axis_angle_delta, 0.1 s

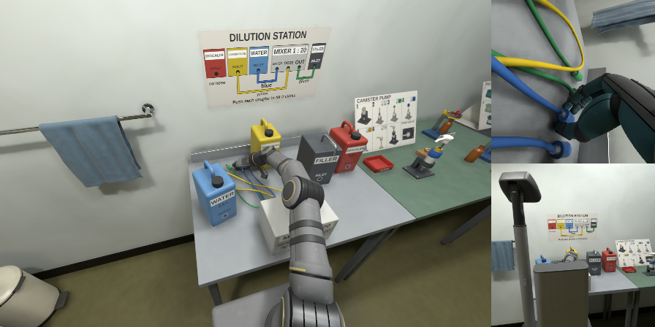R 707 -35 15, 54 -4 -84, 27 96 12, 20, tips 12 21 104, 20 52 106, 5 56 106. Base. Camera 21 135 658, 73 -21 -65, -27 -96 0

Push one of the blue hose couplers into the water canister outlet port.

position: 0.0 -0.1 -0.2; rotation: -0.83 0.55 -0.09 0.2; gripper: 1.7; thumb: 0.0 0.0 0.0; index: 0.0 -0.7 -0.1; middle: 0.0 0.0 0.0
base: 0.0 0.0 0.0
